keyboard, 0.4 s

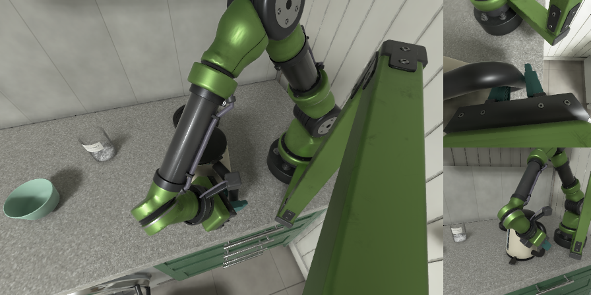R 34 437 197, 59 71 40, 51 6 -86, 30. Camera 540, 0 78 63, 100 0 0

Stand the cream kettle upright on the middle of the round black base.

> r41 s1 x28
